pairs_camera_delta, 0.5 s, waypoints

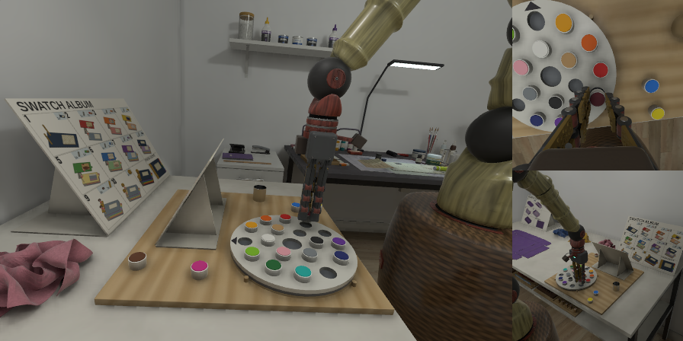R 118 87 554, -9 96 28, 7 -28 96, 26. Base. Camera 299, 8 -96 -28

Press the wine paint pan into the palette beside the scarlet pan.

position x=+0 y=+13 z=+3 rotation rx=+0.0 ry=+0.0 rz=-0.1 grip=-9 | base forward=+0 left=+0 turn_left=+0.0
